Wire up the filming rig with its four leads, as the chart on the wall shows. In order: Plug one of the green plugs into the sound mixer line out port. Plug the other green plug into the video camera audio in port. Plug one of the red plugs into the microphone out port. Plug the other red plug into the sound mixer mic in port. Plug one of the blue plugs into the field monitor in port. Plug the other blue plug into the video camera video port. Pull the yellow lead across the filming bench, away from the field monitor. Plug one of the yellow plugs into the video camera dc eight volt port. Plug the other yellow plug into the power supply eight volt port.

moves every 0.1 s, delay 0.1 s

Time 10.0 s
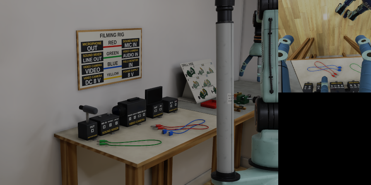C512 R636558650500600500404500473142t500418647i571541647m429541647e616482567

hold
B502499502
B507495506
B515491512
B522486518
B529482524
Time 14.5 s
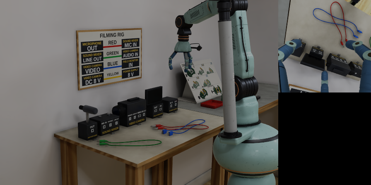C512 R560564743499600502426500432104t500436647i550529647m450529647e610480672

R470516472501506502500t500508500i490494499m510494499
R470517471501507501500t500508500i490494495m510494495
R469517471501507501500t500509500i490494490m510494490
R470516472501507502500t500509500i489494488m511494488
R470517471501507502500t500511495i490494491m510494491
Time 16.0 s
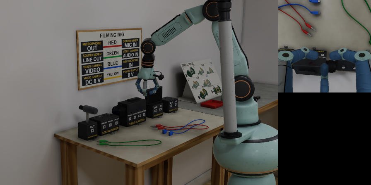C512 R510592695496599513405501467026t500477633i517510633m482510633e587486674

R470516472501507501500t500503499i496498498m504498498
R470516472501506501500t500501501i502501501m499501501
R469517471501506501500
R469517471501506501500
R469517471501506501500
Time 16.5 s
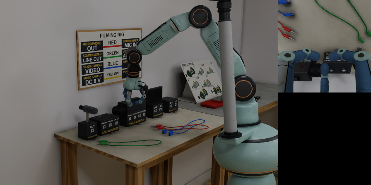C512 R493601679497599516402501480022t500480632i516509632m484509632e570494669

R470517471501505501500
R470516472501504501500
R469517472501504501500
R471520473
R472524474500501501500
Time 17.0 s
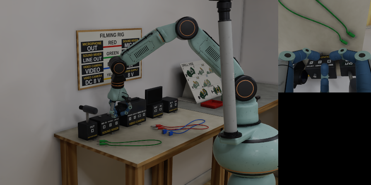C512 R476610663499598519401501490023t500480633i517510633m483510633e553507662

R475528477
R479532480
R486530486
R491526491
R494518495
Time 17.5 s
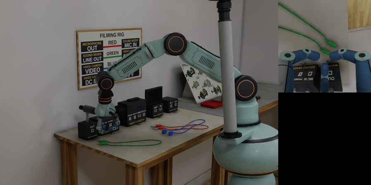C512 R464624652499598519400500491023t500480633i517510633m483510633e541524655

R497511498
R499504499
R500502500500500500500
hold
hold
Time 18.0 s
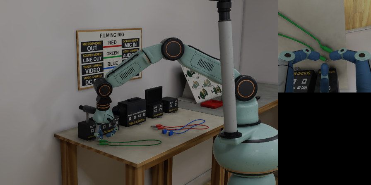C512 R462631650498598519400500491023t500480633i517510633m483510633e538528653

R504505501
R507510501
R508512502500499500500
R507512502
R504511501
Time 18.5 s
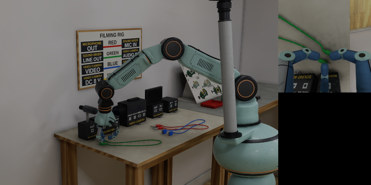C512 R465635650498598519400500490023t500480633i517510633m483510633e539528654

R502511500
R500511500
R500510500
R500506500
R500503500
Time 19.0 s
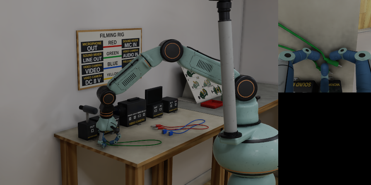C512 R466641650498598519401500490023t500480633i517510632m483510633e537530654

Rt500505500i496498501m504497500
R500502501i492496501
Rt500505500i497498501m504497500
Rt500504500i497498501m505498500
Rt500504500i501500501m501500500
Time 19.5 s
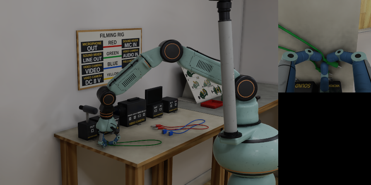C512 R466641650498598519401500490013t500485633i511507632m486507633e537530654

Rt500501499i498499500m503499498
Rt500504497i493496497m508496495
Rt500507494i489493492m513493491
Rt500509494i486492490m515493490
hold
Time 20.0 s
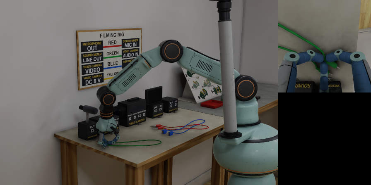C512 R466642651498598519401500490005t500490630i510504631m489504631e537531654

Rt500503499i491496495m507498496
R500497500
R500494500i492496495
R500491500t500503499i492496496m507499496
R500488500t500502499i493497496m506499497
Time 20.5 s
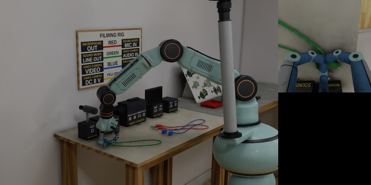C512 R466640651498598519401500490002t500492630i509504631m492502631e538530654

R500485500
R500485500t500501500i494498497m505500498
R500491500i495498498m504500498
hold
Rt500500501i496499498m503501499
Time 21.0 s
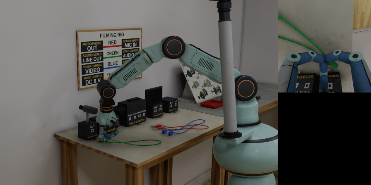C512 R466634651498598519401500490002t500491631i509504632m491502632e539526654

R500500500
hold
Ri497499499m503501499
R501497502500501500500
R504493506499503500500m502501499
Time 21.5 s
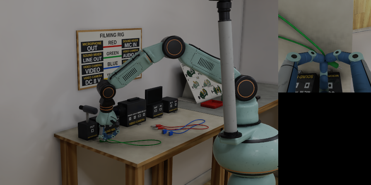C512 R466634651498598519401500490003t500491632i509505633m491503632e539526654

R510486514498508501500
R517479524496514501500t500499501i500501500m500502500
R521479530495517502500m501502500
R514488521496512501500
Rt500499500i499500499m501502499
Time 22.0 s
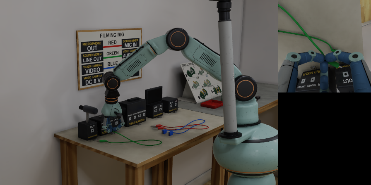C512 R471627658499599515400498505004t500491632i509505633m490504633e546516661

Rm501501499
hold
Rm502500499
Ri499500499
R502499503500502500500
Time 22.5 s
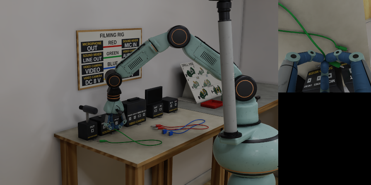C512 R473625662500599512401498513006t500490633i509505633m490506633e547515662

R506498508499504500500
R513496518498510501500
R519495528497517501500i498500499m502499499
R522496532495522502500i498499499
R523500534495524502500
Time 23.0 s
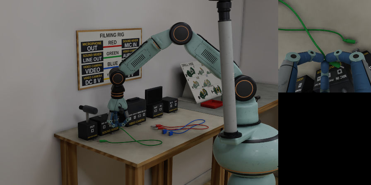C512 R479623669500600510404498528006t500490633i510506633m491506633e550511667

R520505534496524502500
R516511534497522503500
R508515529498516502500i497500499
R499517521499508501500
R495515513m503499499
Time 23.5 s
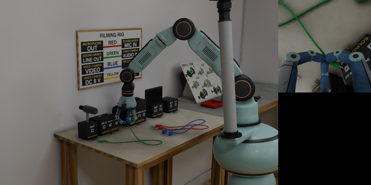C512 R488627687498600502423497564005t500490633i509505633m491505633e555508678

R496510507500501500500
R498504503
R499502501
Ri497499498
hold
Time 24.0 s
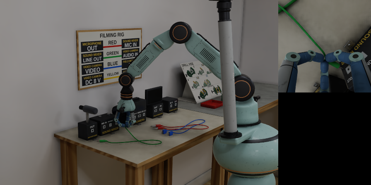C512 R486632691498600502425497566005t500490633i509505633m491505633e552512680

Rm503500498
hold
hold
hold
hold
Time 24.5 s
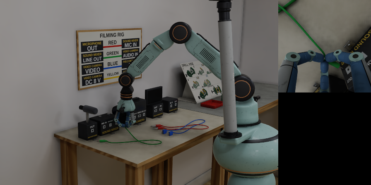C512 R486632691498600502425497566005t500490633i509505633m491505633e552512680

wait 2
R498499500i496500498
R495499501
R494499501
R495499502
R496499502m503501498
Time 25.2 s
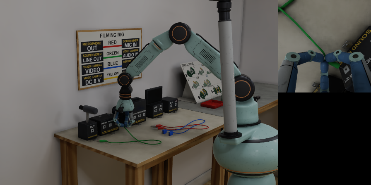C512 R484632691498600502425497566005t500490633i509505633m491505633e551512680

R497500502
R497500502
R497500503m503500498
R497500503
R497500502
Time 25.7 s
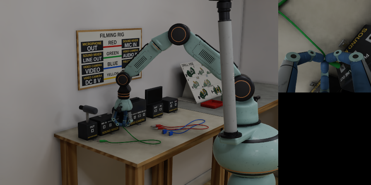C512 R483631693498600502425497566005t500490633i509505633m491505633e551514680

R497499503
R497499504
Rm504502499
Ri497503499
R497499502
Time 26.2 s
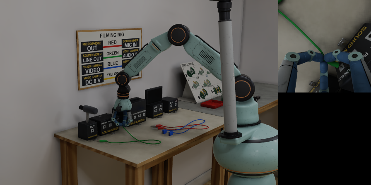C512 R482632693498600502425497566004t500489633i509503632m490504632e550514681

Ri497504499m505503499
Rt500501499
Rt500502499i496505499m505504499
hold
R497499503502500502500i496505499
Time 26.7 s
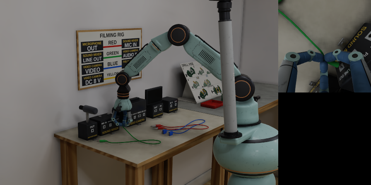C512 R482631693498600502425497566004t500489633i509503632m491504632e550514681

R497500503504500505500i496506499m504504499
R497500503505500507500m504505499
R496499504506500507500
R496499504506500507500i495507499
R496499504506500507500t500502499m505505499
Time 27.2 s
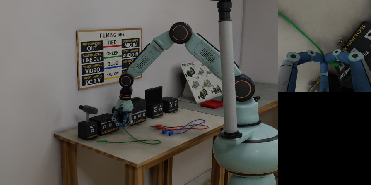C512 R482632694490599509426487566005t500489633i510503632m491504633e552511679

R497500503506500506500i494506499m506504498
R499500501506500506500t500499500m507500496
R499500500504500505500i499500500m502499498
R498500501i502496500m500498499
R497500503m499497499
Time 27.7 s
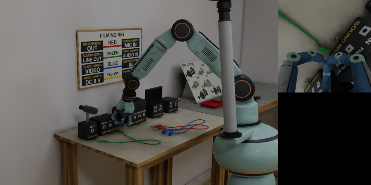C512 R480632696479596519428471563006t500490632i506510632m493510633e554509677

R497499503m499497500
R497499503i501498500m499497500
R497499503
R497499503
R497499503
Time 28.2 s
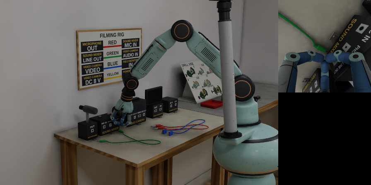C512 R479631697479596519428471564004t500490632i509505632m492505632e554510678

R497499502
R497499502
hold
R499500501
R499500501
